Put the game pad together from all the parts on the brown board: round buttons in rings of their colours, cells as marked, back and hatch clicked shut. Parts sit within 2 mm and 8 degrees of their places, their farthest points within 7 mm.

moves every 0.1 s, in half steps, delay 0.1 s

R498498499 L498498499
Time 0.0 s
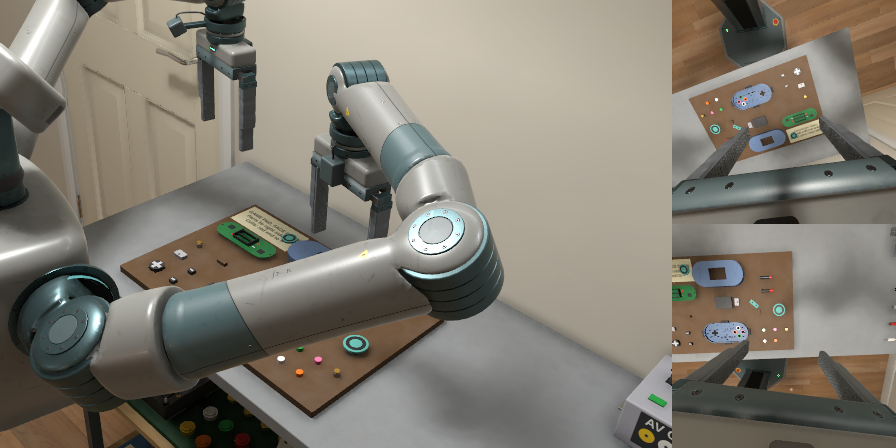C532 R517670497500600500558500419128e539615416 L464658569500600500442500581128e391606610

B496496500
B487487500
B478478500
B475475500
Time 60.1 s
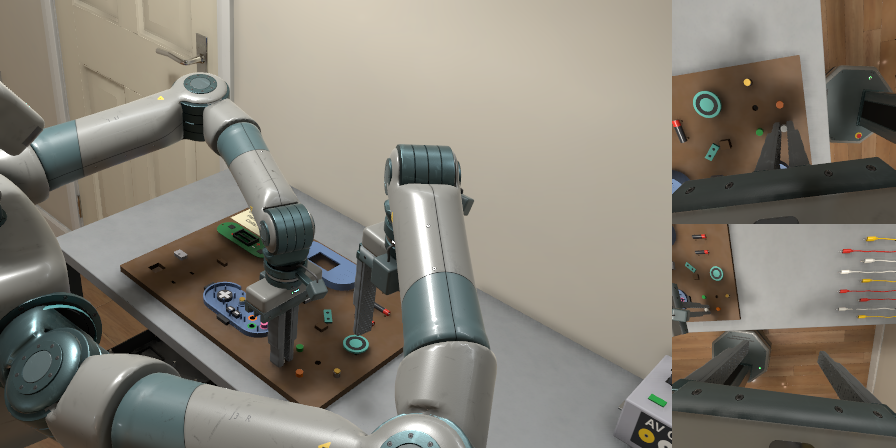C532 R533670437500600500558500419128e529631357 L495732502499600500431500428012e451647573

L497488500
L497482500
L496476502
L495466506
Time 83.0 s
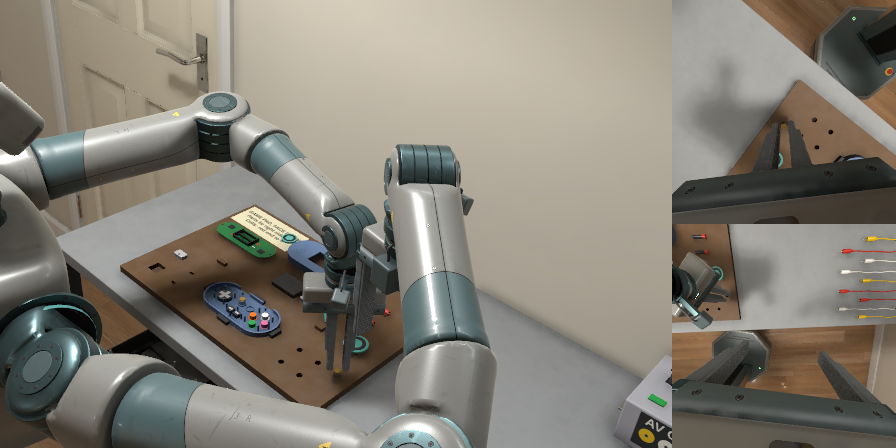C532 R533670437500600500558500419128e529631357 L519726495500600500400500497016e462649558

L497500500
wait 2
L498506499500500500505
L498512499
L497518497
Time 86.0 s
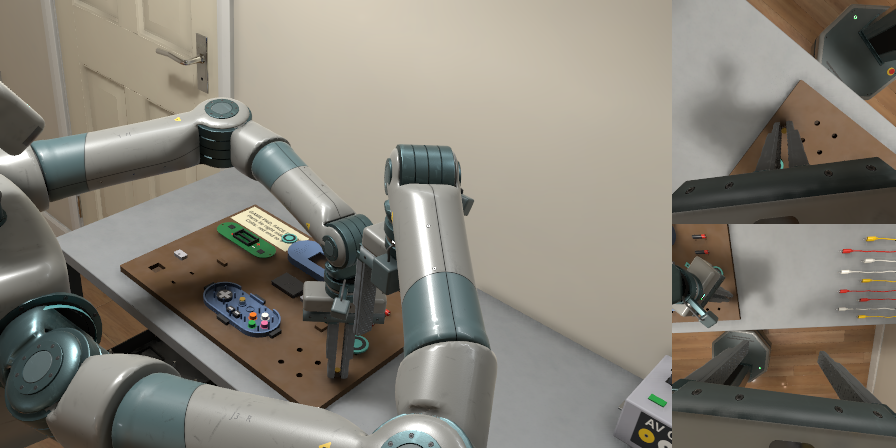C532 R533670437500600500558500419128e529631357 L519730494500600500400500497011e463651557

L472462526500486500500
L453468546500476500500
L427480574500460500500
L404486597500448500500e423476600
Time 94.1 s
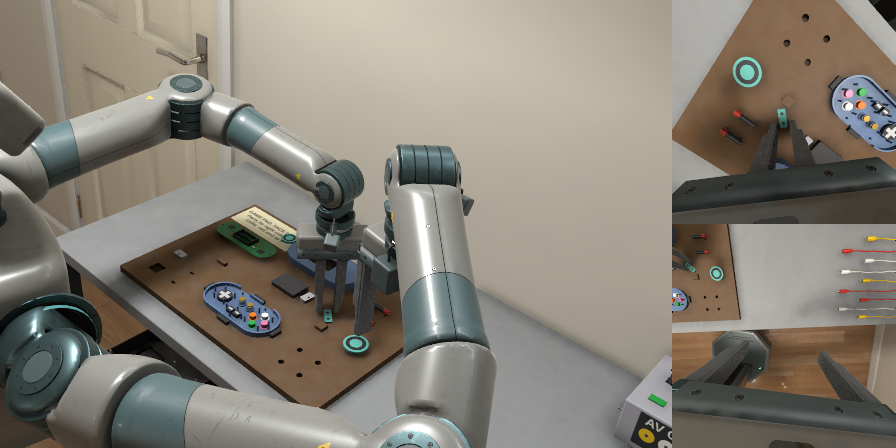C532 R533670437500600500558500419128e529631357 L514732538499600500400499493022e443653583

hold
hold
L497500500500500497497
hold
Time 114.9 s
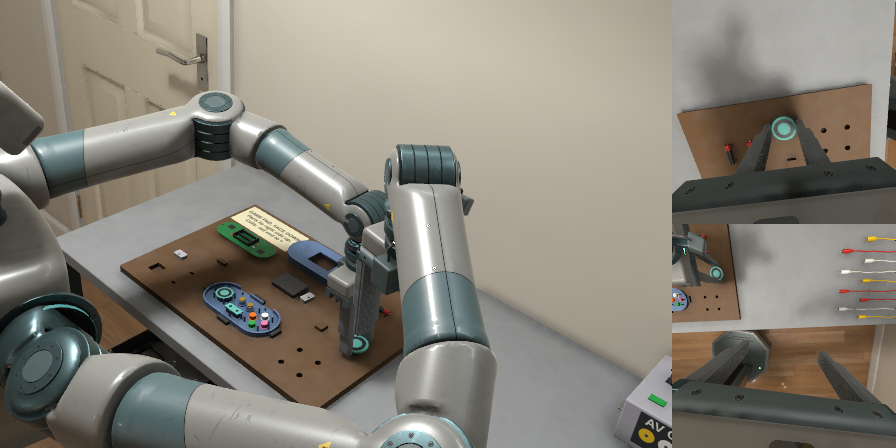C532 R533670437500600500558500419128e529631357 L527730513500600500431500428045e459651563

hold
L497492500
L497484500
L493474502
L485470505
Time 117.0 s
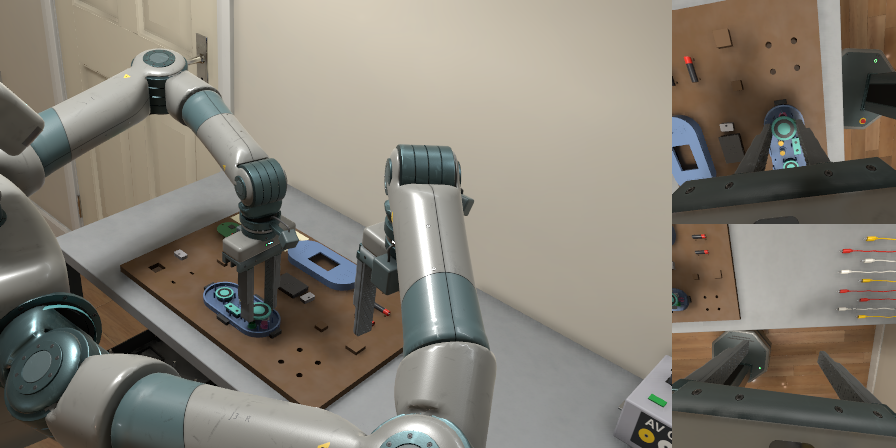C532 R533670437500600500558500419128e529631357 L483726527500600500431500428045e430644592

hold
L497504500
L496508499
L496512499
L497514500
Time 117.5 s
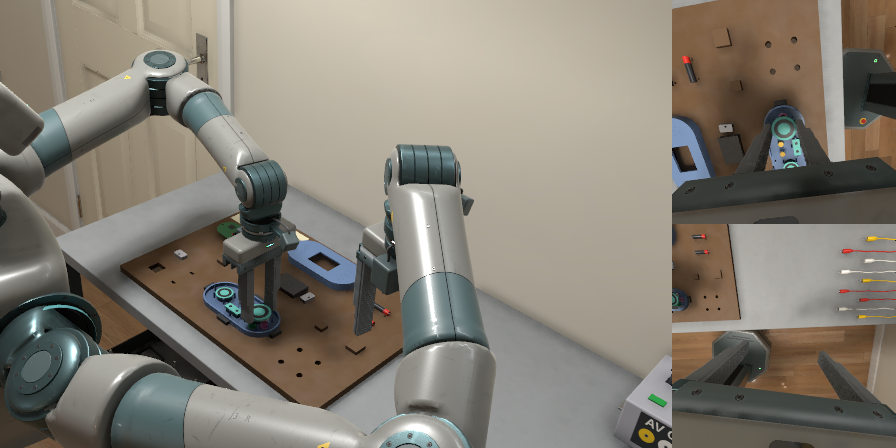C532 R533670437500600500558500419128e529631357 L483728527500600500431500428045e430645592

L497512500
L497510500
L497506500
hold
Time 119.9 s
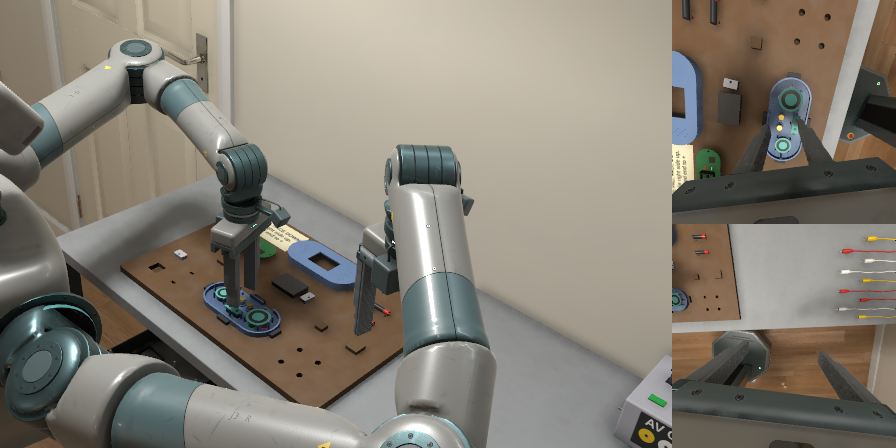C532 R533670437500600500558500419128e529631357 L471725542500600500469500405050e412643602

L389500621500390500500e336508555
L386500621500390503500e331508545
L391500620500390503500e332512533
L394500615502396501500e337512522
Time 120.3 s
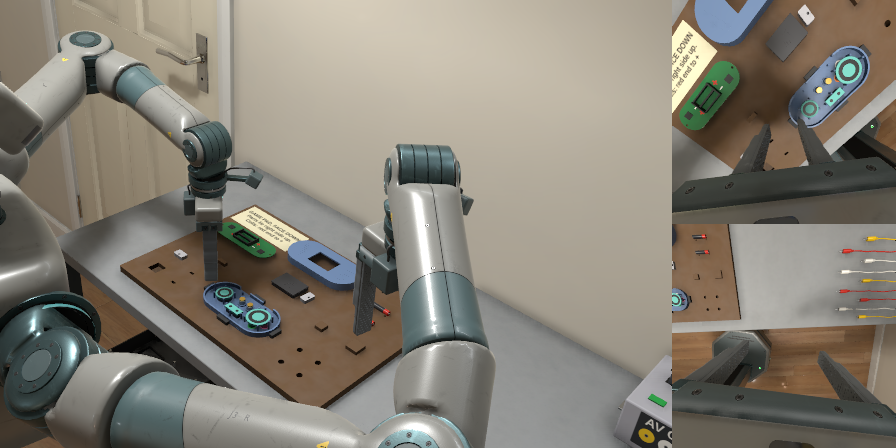C532 R533670437500600500558500419128e529631357 L455725559500600500521500402050e392644609

L409500598502410501500
L426500578502428501500
L450502552502450501500
L470504532500470500500
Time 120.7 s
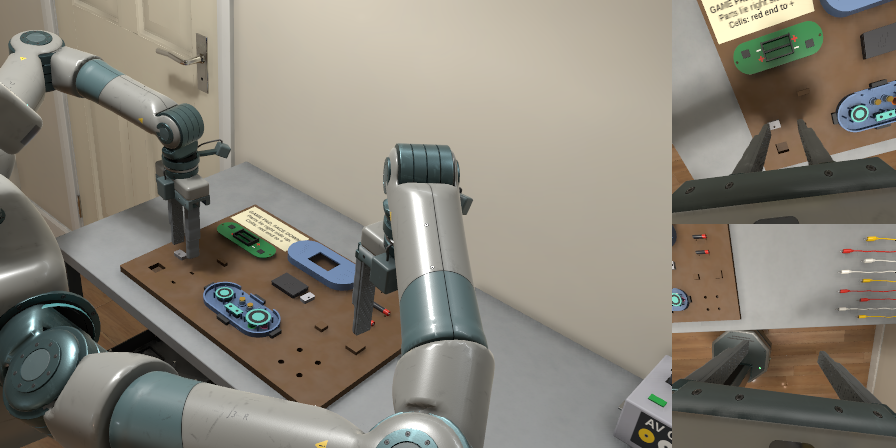C532 R533670437500600500558500419128e529631357 L441725574500600500565500424050e368646612

hold
L492504506
L497504500
hold
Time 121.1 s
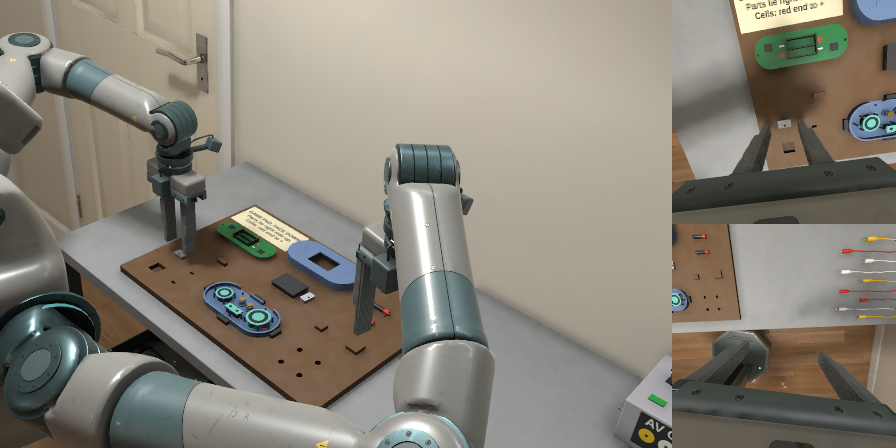C532 R533670437500600500558500419128e529631357 L439726577500600500572499430050e361648612

L498502499
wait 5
L500498497
hold
hold
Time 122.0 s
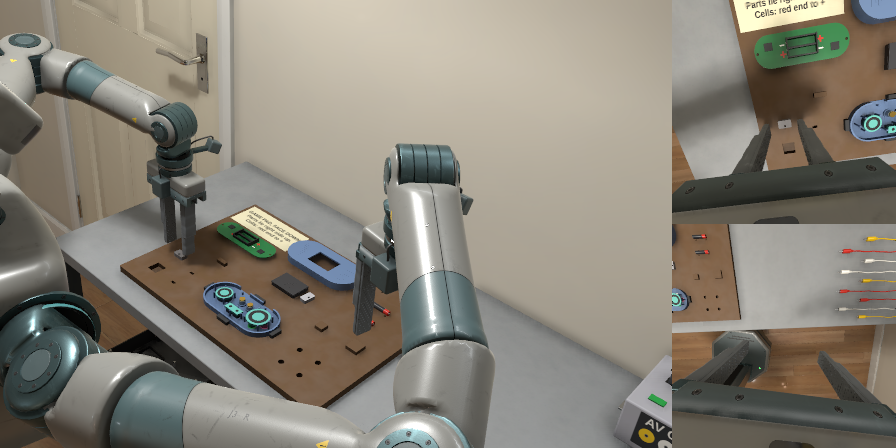C532 R533670437500600500558500419128e529631357 L439727577500600500571500430050e362648612

hold
hold
L501506498500498500484
L501516498
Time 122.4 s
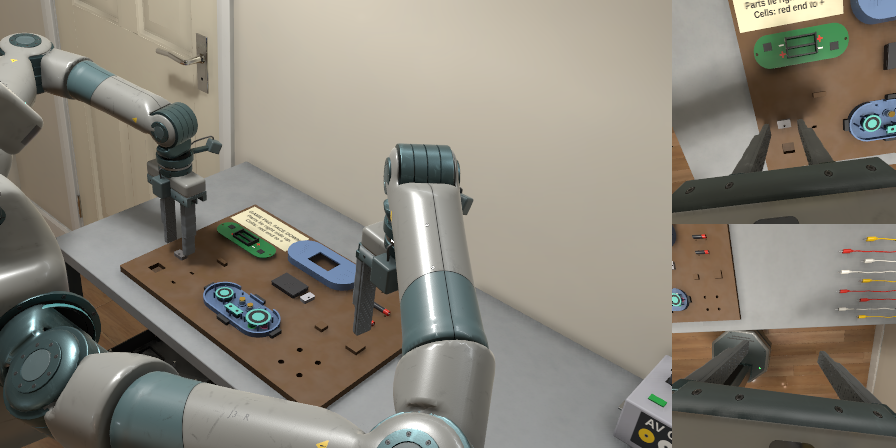C532 R533670437500600500558500419128e529631357 L439727577500600500571500430049e362648612

L501524498
L501526498
L500520500
hold
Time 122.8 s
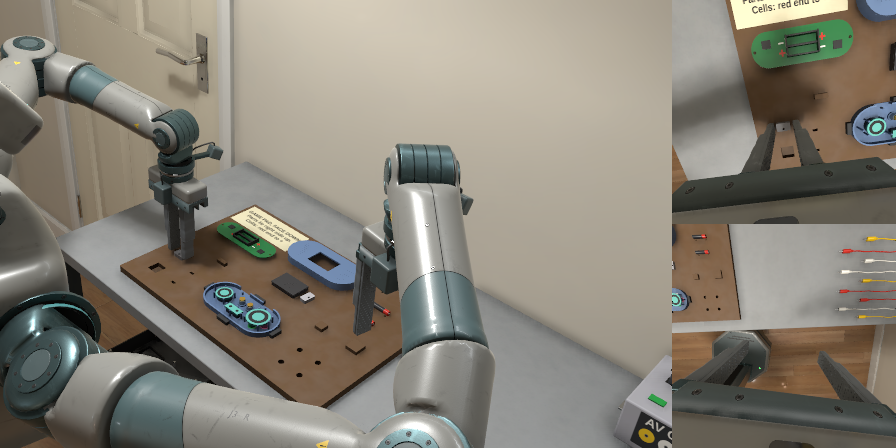C532 R533670437500600500558500419128e529631357 L440730577500600500572500431034e363649612

L498504499
hold
hold
hold
L498498499500500500497
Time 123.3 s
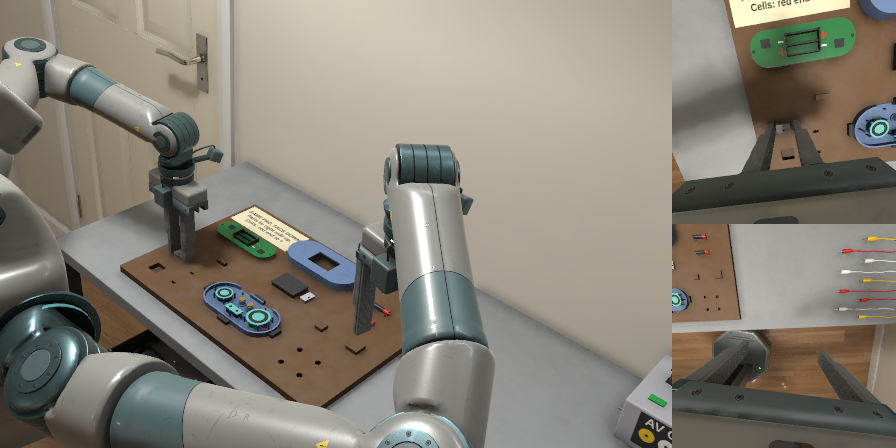C532 R533670437500600500558500419128e529631357 L440732577500600500572500431034e363650612

hold
L498498499500500500497
hold
L498498499500500500497
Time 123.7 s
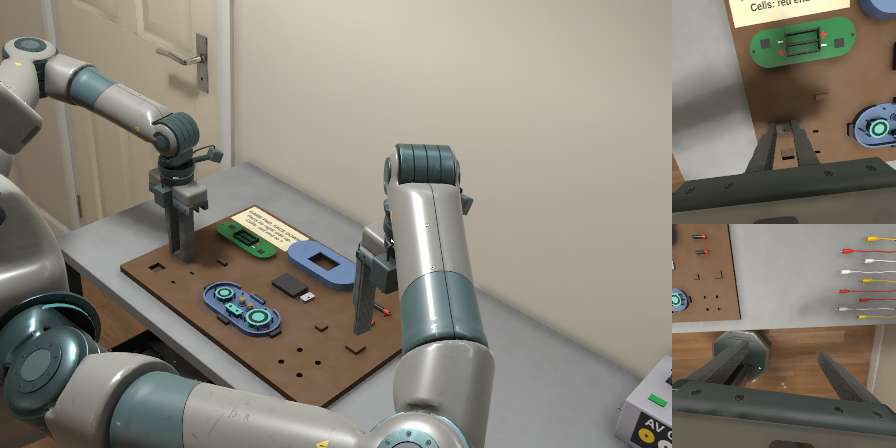C532 R533670437500600500558500419128e529631357 L440731576500600500572500431028e363650612

hold
L498500499500500500497
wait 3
L497492500
L498484499
L503470497
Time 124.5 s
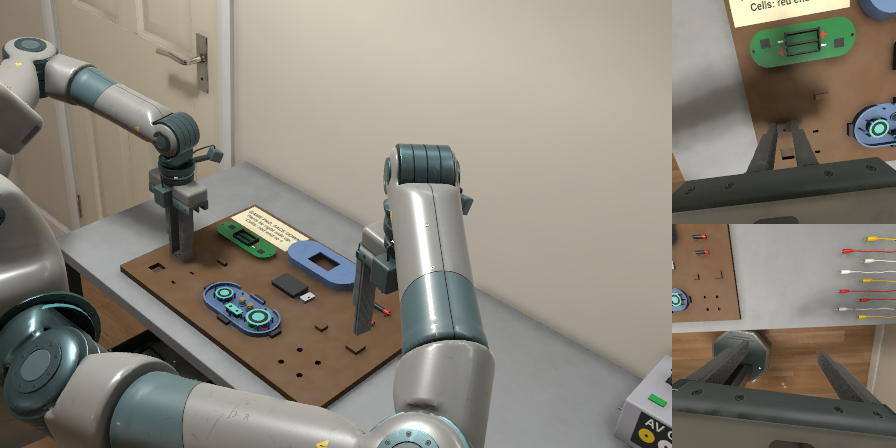C532 R533670437500600500558500419128e529631357 L440731576500600500572500431025e363650612

L509460489
L529462475e544472498
L550470456
L581480430
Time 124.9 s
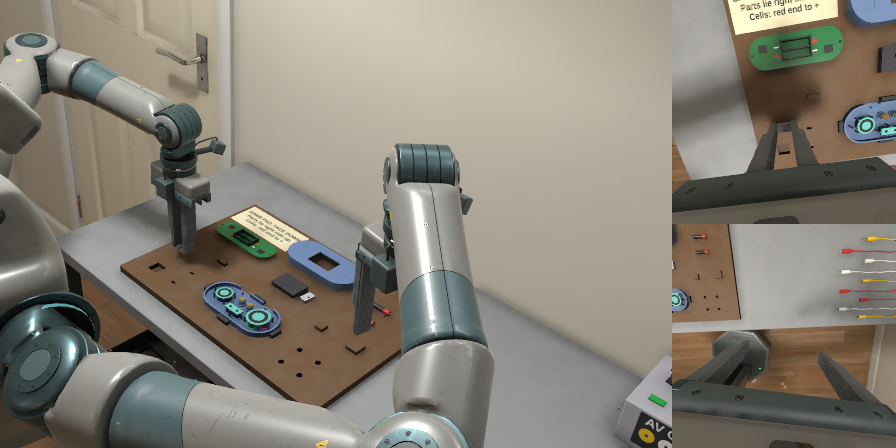C532 R533670437500600500558500419128e529631357 L442726574500600500572500431025e365648612

L606488409
L623492395e679478471
L626496392e682482458
L613498401e659488454
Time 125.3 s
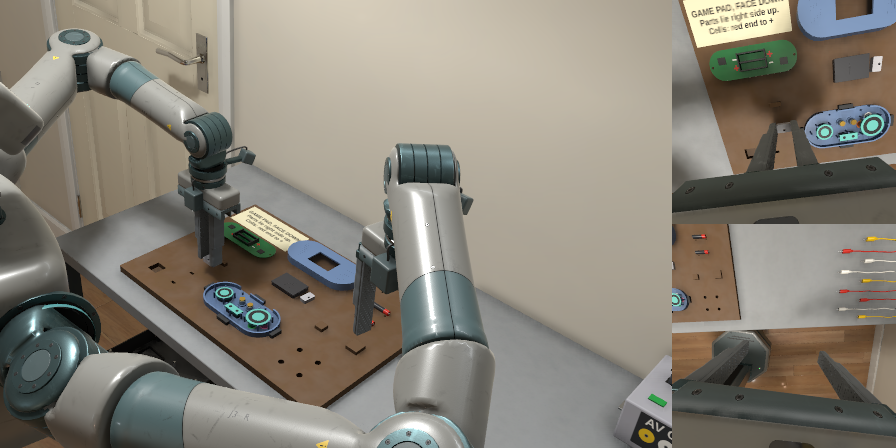C532 R533670437500600500558500419128e529631357 L459724561500600500572500431025e386644610

L590500419e626494457
L561502444
L536502467
L516504485
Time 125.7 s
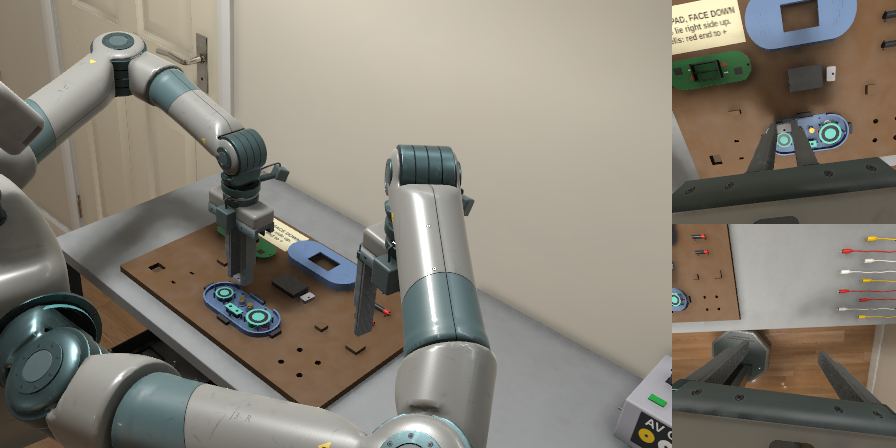C532 R533670437500600500558500419128e529631357 L473724548499600500572500431025e409641603

L504504495
L498504499
hold
hold
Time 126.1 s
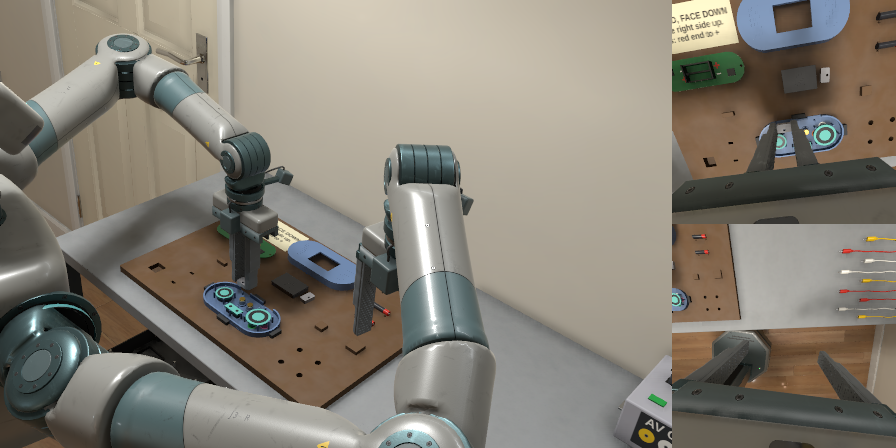C532 R533670437500600500558500419128e529631357 L474725547500600500572500431025e411642602

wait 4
L497500500
hold
hold
L496506502500498500500
L497512503
L497518503
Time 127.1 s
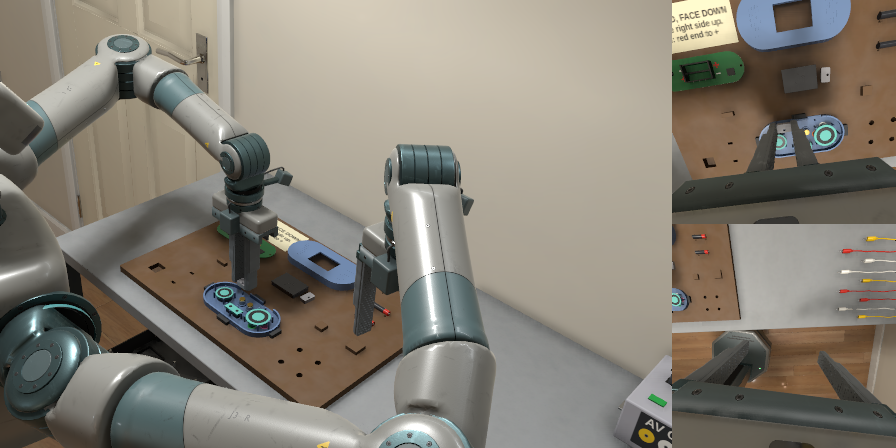C532 R533670437500600500558500419128e529631357 L474726547500600500572500431025e411643603

L499520502
L497518500
L497514500
hold
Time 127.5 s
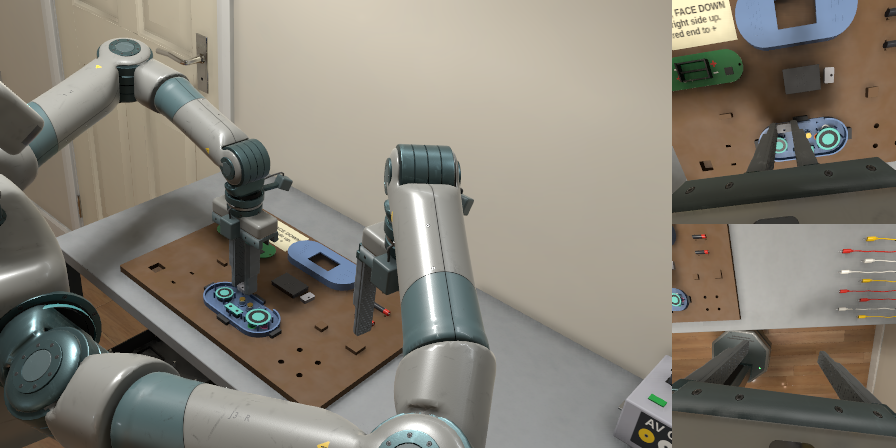C532 R533670437500600500558500419128e529631357 L474729548500600500573500431025e412645603

hold
hold
hold
L498498499500500500504
hold
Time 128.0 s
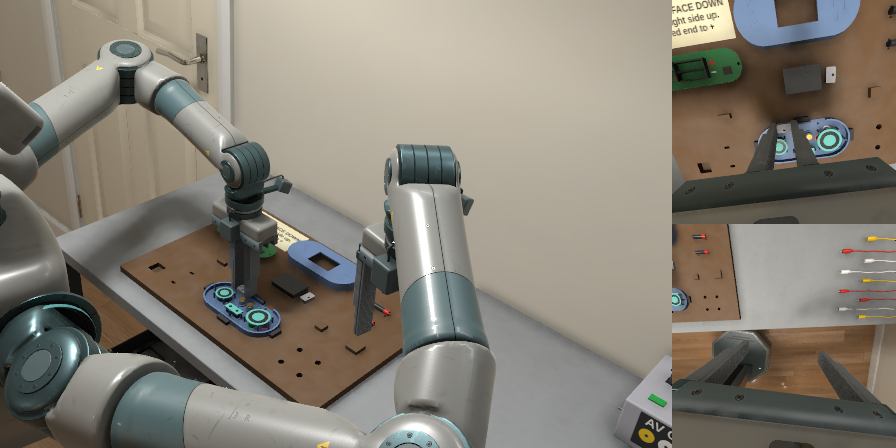C532 R533670437500600500558500419128e529631357 L474730548500600500573500431025e412645603

hold
hold
hold
hold
L497494500501500498513
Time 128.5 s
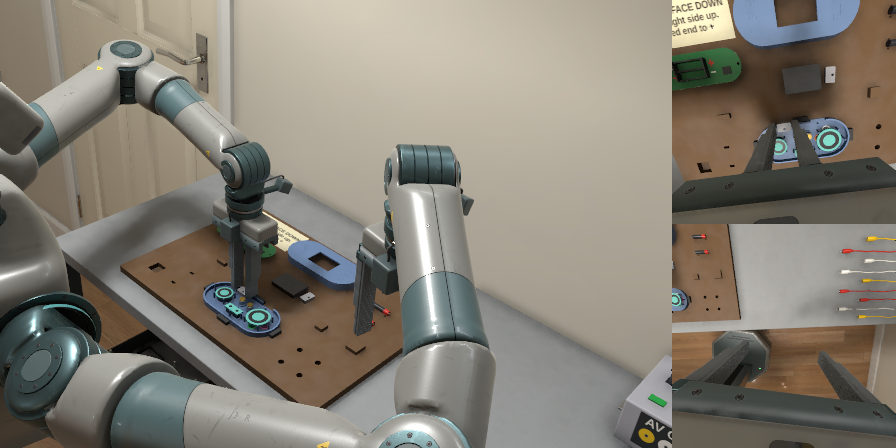C532 R533670437500600500558500419128e529631357 L474730547500600500573500431029e412645603

L497488500
L497480500
L497476500
L497476503500504500500
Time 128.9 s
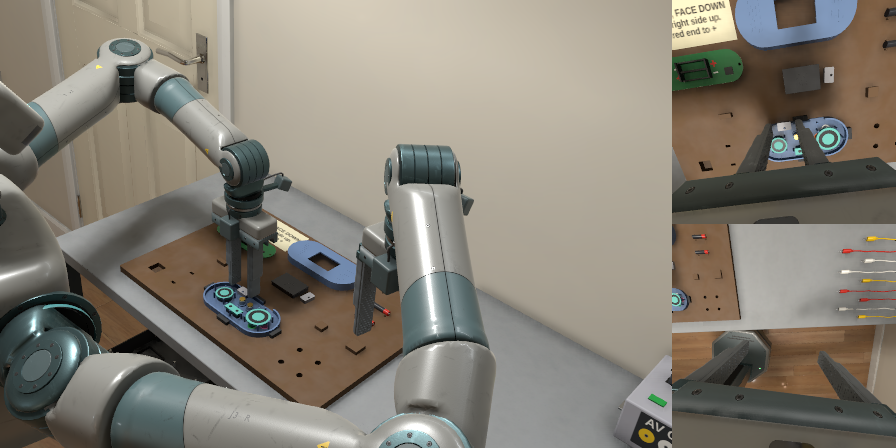C532 R533670437500600500558500419128e529631357 L474728547500600500573500431042e411644603

L496478507500508500500
L496484523500522500500
L495488540500540500500
L492492564500564500500
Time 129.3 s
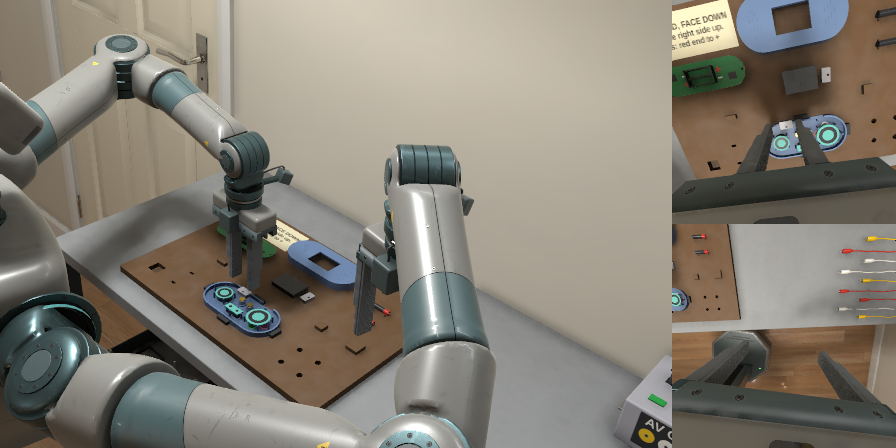C532 R533670437500600500558500419128e529631357 L474725550500600500565500424042e409643603

L490494583500584500500e449508520
L490496599500598500500e442510522
L487498607500606500500e441512520
L488498610500610500500e442514519
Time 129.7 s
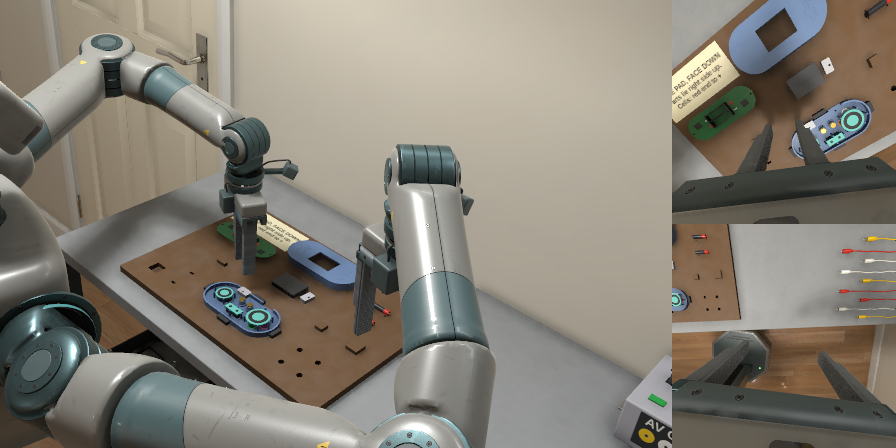C532 R533670437500600500558500419128e529631357 L473724562500600500529500404042e403644606

L488500610500612500500
L489500609501612498500
L490500604501606498500
L489498590501592498500
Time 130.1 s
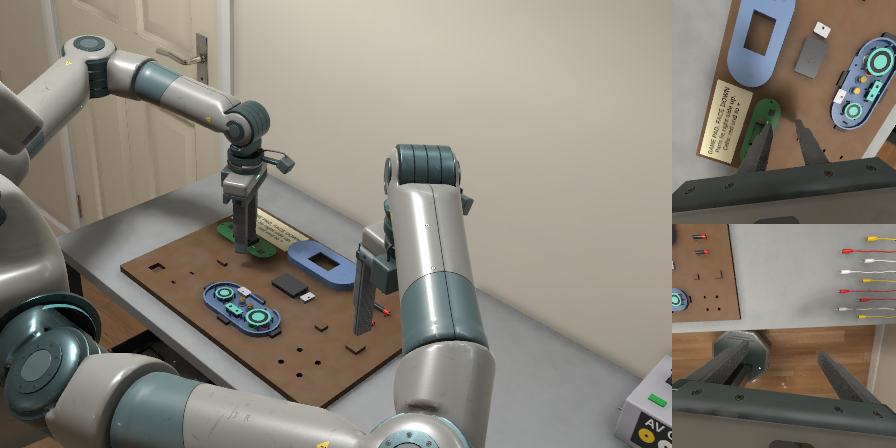C532 R533670437500600500558500419128e529631357 L472724582500600499462500407042e391647610

L490498573501574498500
L494498547500552500500
L497498529502532501500
L498500514
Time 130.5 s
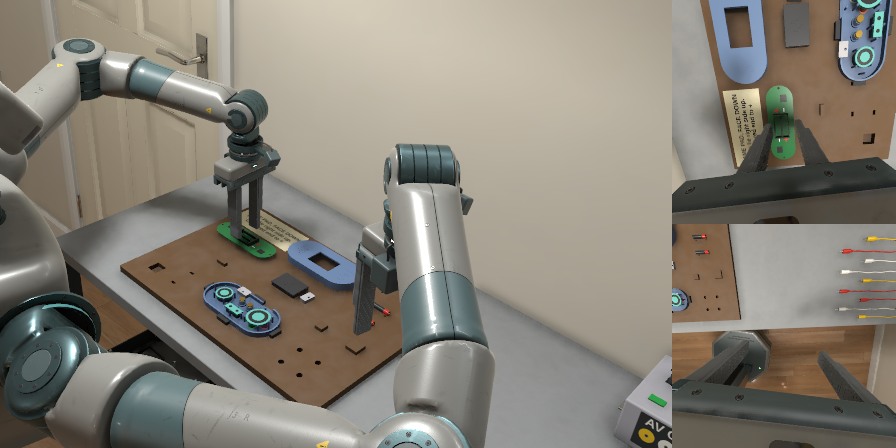C532 R533670437500600500558500419128e529631357 L471724591500600499435499424042e388648610

L499504504
L497504500
hold
hold
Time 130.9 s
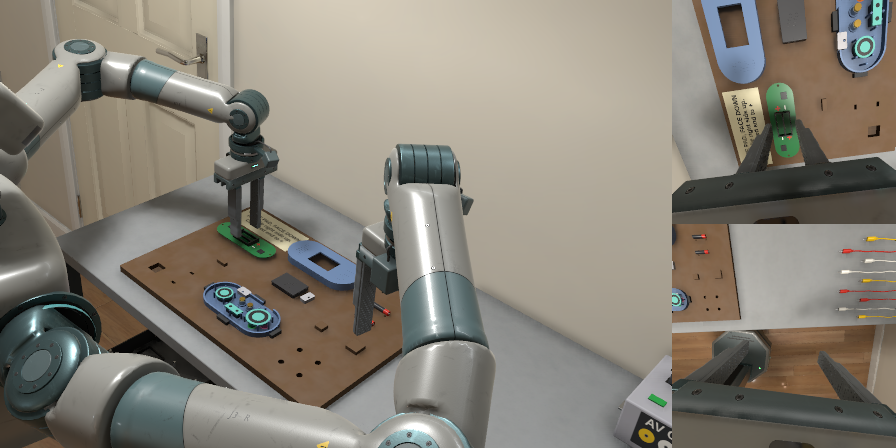C532 R533670437500600500558500419128e529631357 L471725592499600500431500427042e388649610

hold
L498508499
L500516497500502497500
L500524497e506506500
L498524499
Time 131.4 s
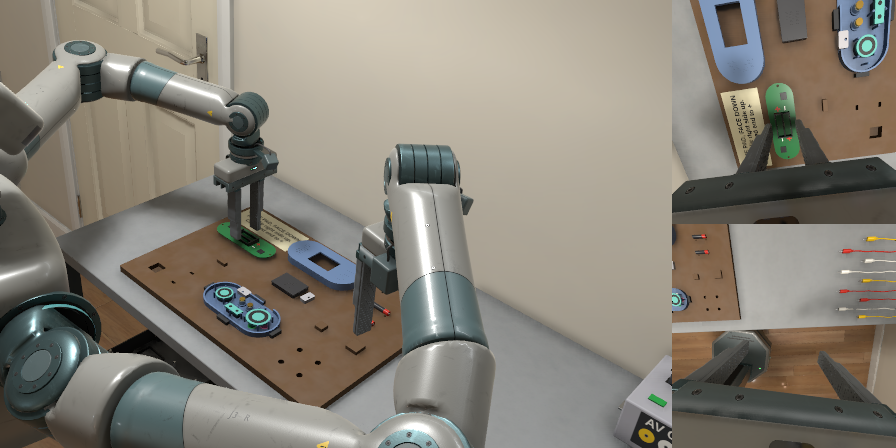C532 R533670437500600500558500419128e529631357 L471727592500600500431500428042e388650610

L498520499500500500500
hold
hold
hold
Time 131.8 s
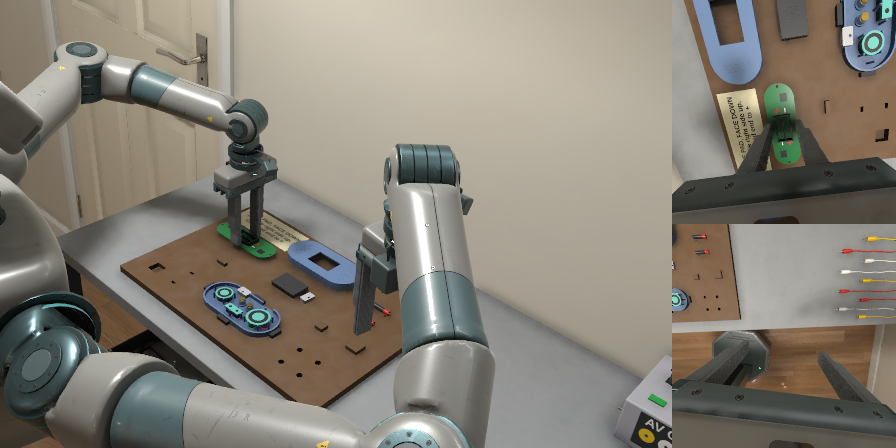C532 R533670437500600500558500419128e529631357 L471730592500600500431500428042e388650610

hold
L497500500500500500497
hold
L497498500500500500497
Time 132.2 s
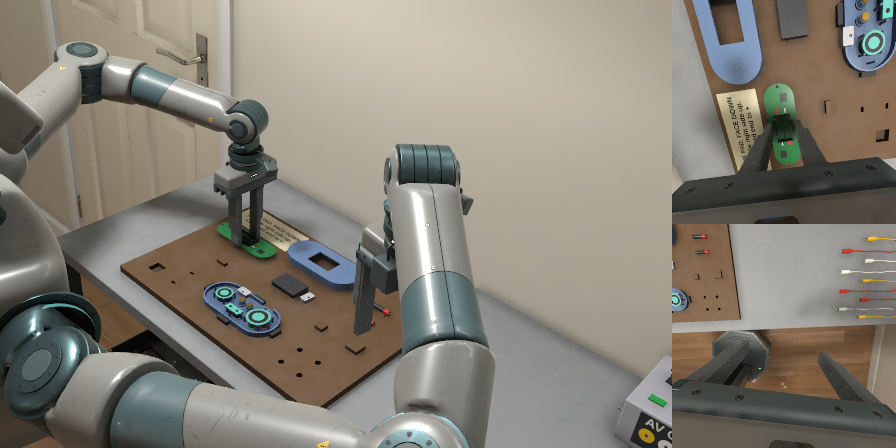C532 R533670437500600500558500419128e529631357 L471730592500600500431500428039e388650610

hold
L498498499500500500497
hold
L498498499500500500497
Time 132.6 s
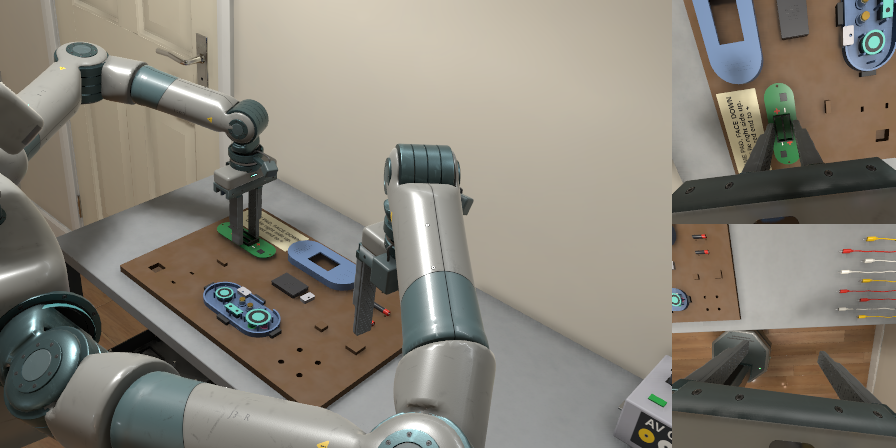C532 R533670437500600500558500419128e529631357 L471730592500600500431500428033e388650610

hold
L498498499500500500497
hold
L500498500500500500497
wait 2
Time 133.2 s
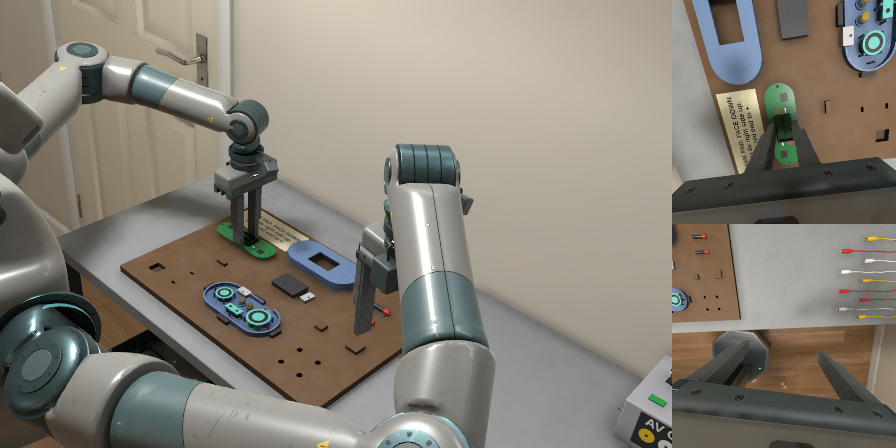C532 R533670437500600500558500419128e529631357 L471730592500600500431500428029e389650610

hold
L497492500
L497484497
L497474495
L499470486
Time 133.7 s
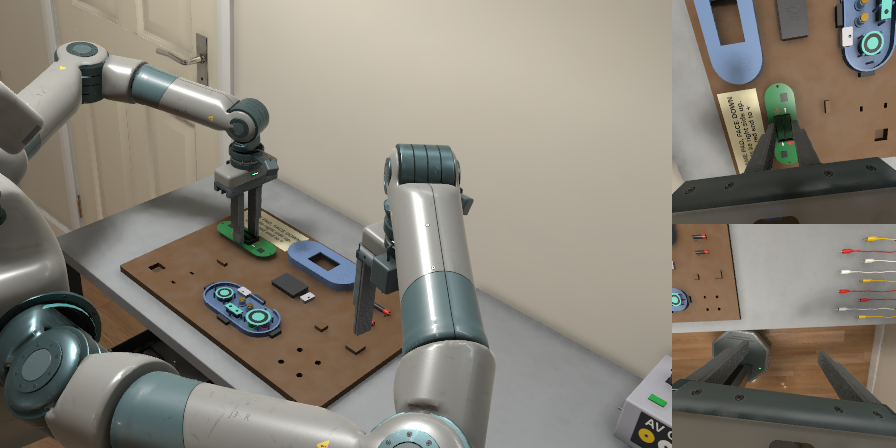C532 R533670437500600500558500419128e529631357 L471728592500600500431500428029e388649610

L501472464
L503478437
L503486400
L506490369
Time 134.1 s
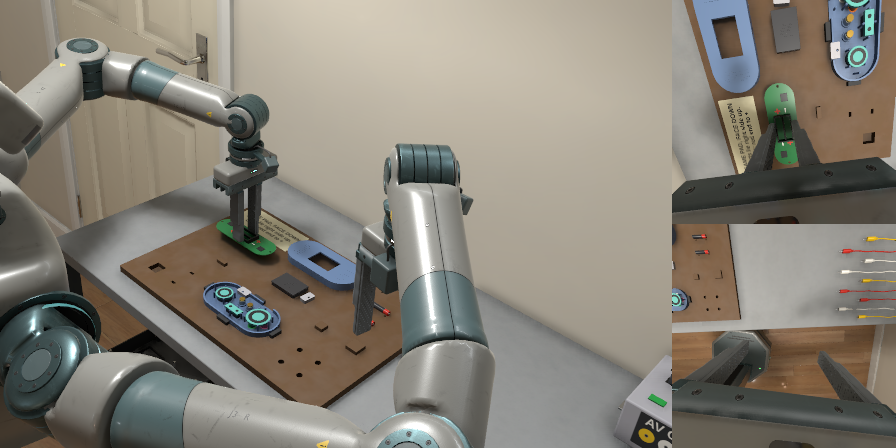C532 R533670437500600500558500419128e529631357 L471725584500600500431500428029e391647610

L509494345e576486478
L509496332e589484473
L507498331e597484467
L505498336
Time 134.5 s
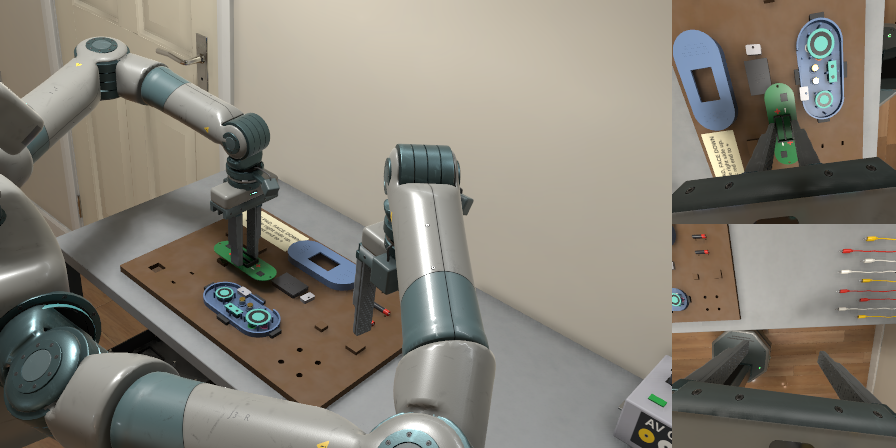C532 R533670437500600500558500419128e529631357 L473724562500600501431500428029e400646607

L505498358
L503498385
L501498422
L499500455
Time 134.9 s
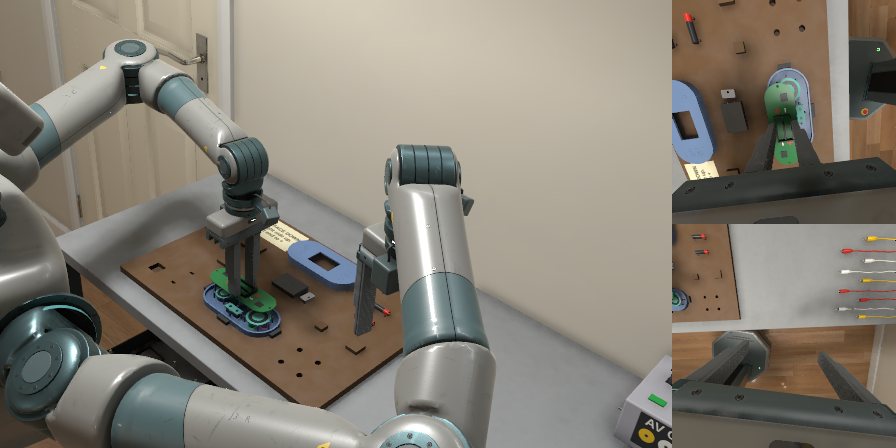C532 R533670437500600500558500419128e529631357 L474724540500600501431500428029e415644601

L497502479498498499500
L498504493
L497504497
hold
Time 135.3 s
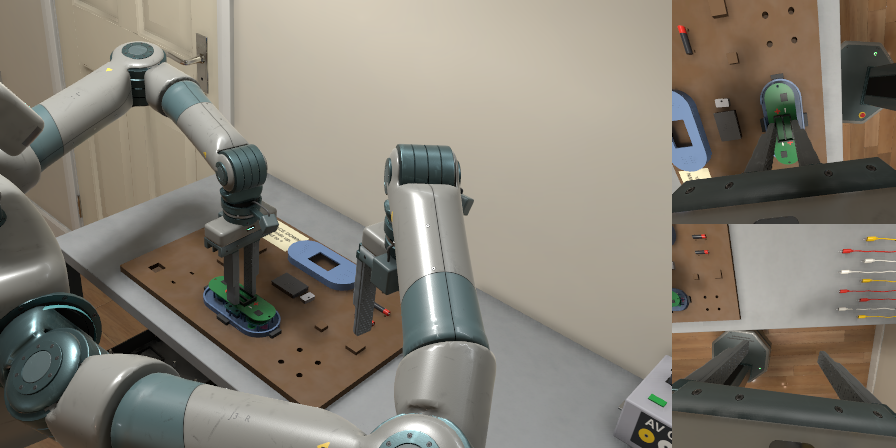C532 R533670437500600500558500419128e529631357 L474725536500600500432500427029e419644599

hold
hold
L497502500
L497506500
L497510500
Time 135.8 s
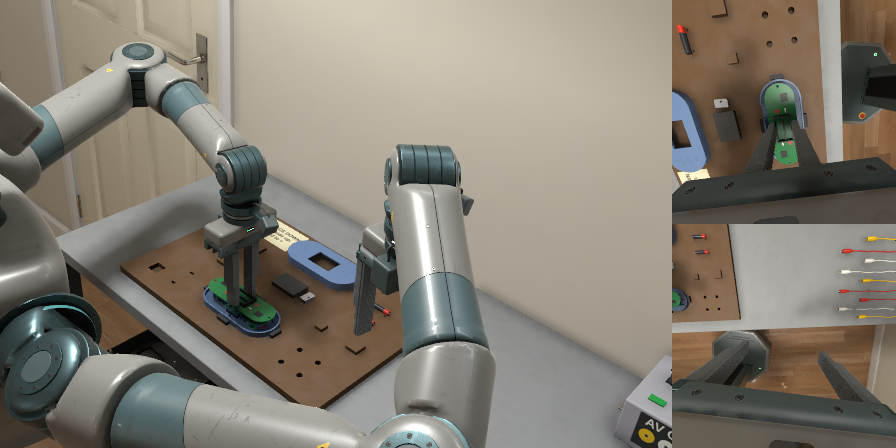C532 R533670437500600500558500419128e529631357 L474725536500600500432500427029e419645599

L497512500
L497512500
L499510502
hold
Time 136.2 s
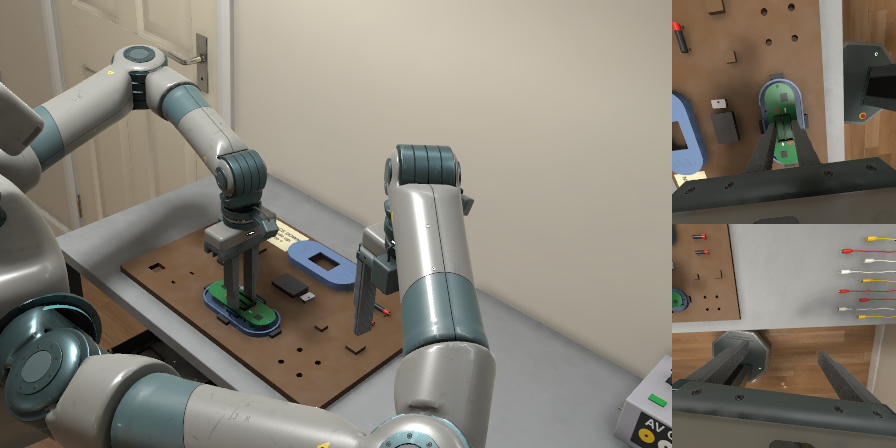C532 R533670437500600500558500419128e529631357 L474728536500600500432500427029e419646599

hold
hold
L497500500500500500507
hold
hold
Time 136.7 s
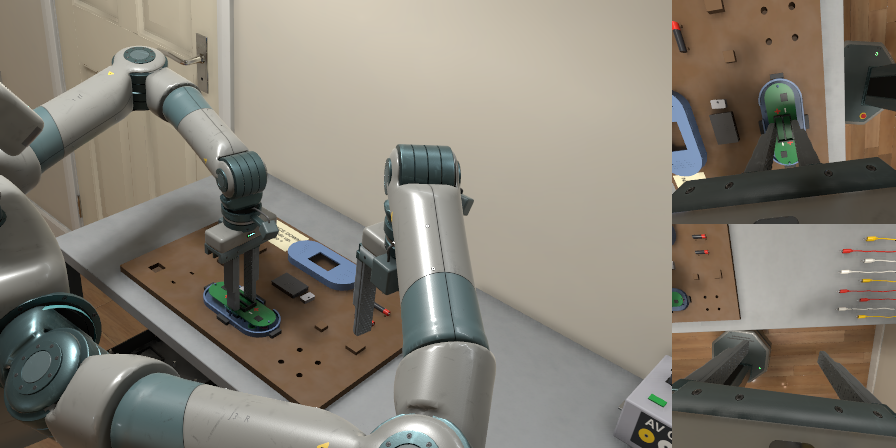C532 R533670437500600500558500419128e529631357 L474728536500600500432500427036e419646599

hold
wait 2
L497492500
L497486500
L497480500
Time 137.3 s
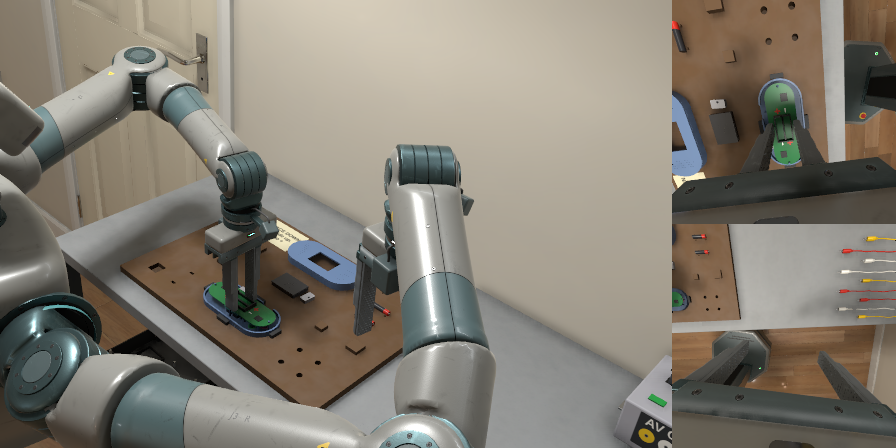C532 R533670437500600500558500419128e529631357 L474727536500600500432500427036e419646599

L499478502
L503480503
L513486506500502500500
L538492514500504500500
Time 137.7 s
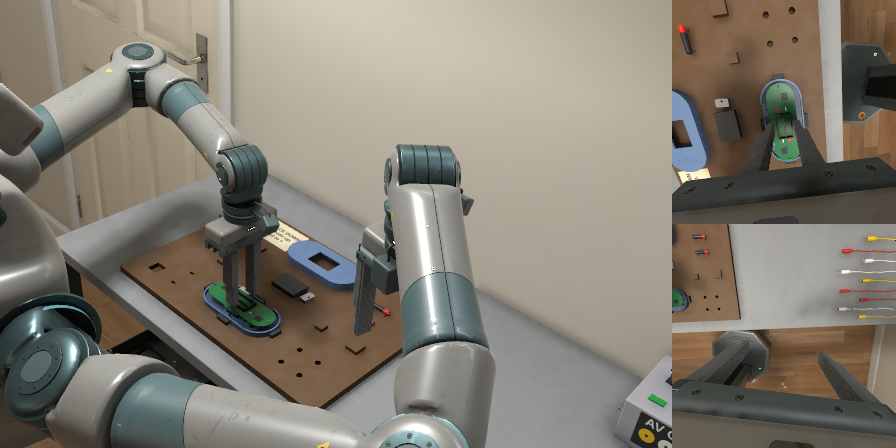C532 R533670437500600500558500419128e529631357 L475724536500600500432500427036e419644599

L569494524500506500500e530498483
L601498536500510500500
L621500543500512500500
L623502544501512498500
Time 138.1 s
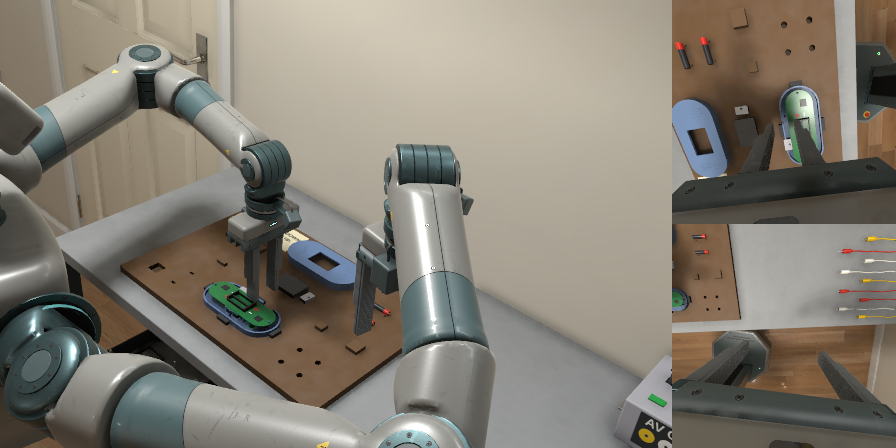C532 R533670437500600500558500419128e529631357 L486724540499600500429499430036e423644597

L608506539500510497500
L579508530
L548510520
L523510509501502498500
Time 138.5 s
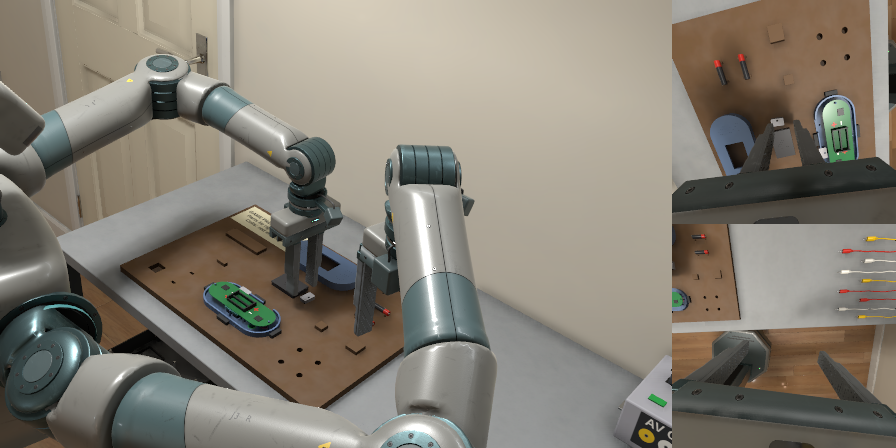C532 R533670437500600500558500419128e529631357 L503725545499600499425499433036e431647592

L509508505
L502506501
hold
hold
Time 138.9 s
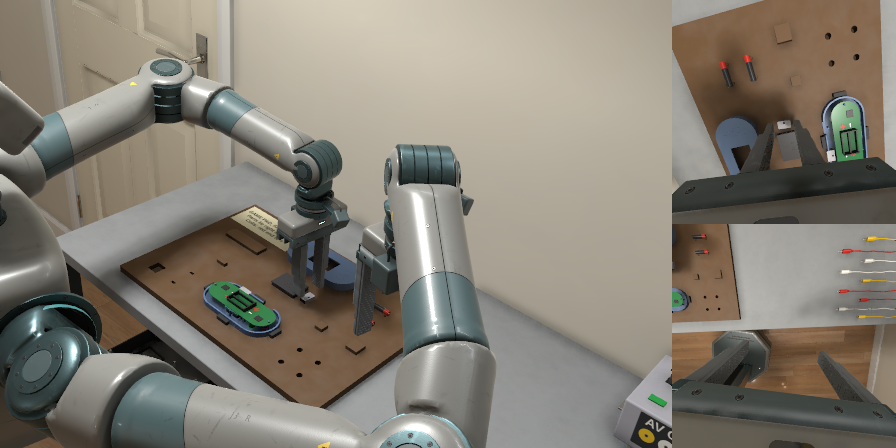C532 R533670437500600500558500419128e529631357 L505727546500600500425500434036e433648591

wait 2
L498506499
L498514499
L498524499
L498524499
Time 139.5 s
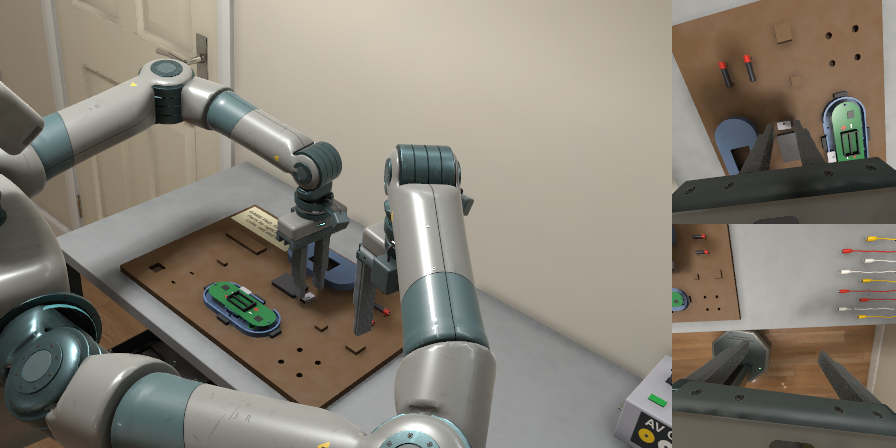C532 R533670437500600500558500419128e529631357 L505728546500600500425500434036e433649591

L497520500
L497512500
hold
hold
